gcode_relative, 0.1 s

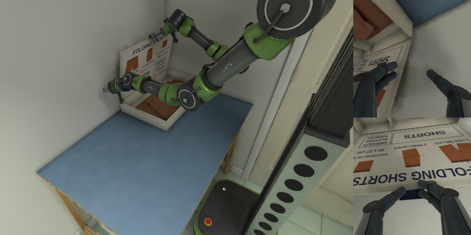R 760 -216 405, 81 0 -59, 0 100 0, 24, tips 0 -21 145, 12 19 147, -12 20 146. L 813 89 205, 63 -49 -59, 61 79 0, 60, tips 0 39 145, 12 -38 146, -12 -38 147. Base. Camera 46 737 822, 39 -66 -65, -85 -52 2

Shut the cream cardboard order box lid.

T1 G91 G1 X-2.4 Y-0.6 Z-1.1 A0.0 B0.0 C0.0 S24.5
T2 G91 G1 X-4.2 Y11.6 Z1.4 A0.0 B0.0 C0.0 S59.8
